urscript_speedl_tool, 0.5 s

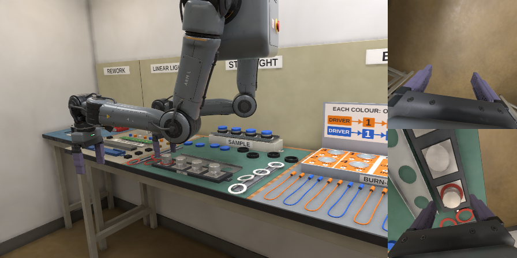R -153 386 1328, 0 100 0, -73 0 -68, 80. L -372 318 988, 0 100 0, -35 0 -94, 94. Base. Camera 450, -1 21 98, 100 6 0

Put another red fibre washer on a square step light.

speedl(in_tool([-0.172, 0.097, -0.019, 0.13, 0.12, -1.13]), a=5) # right
rq_move(38) # right
speedl(in_tool([0.000, 0.000, 0.000, 0.00, 0.00, 0.00]), a=5) # left
rq_move(0) # left
set_base([0.000, 0.000, 0.000])
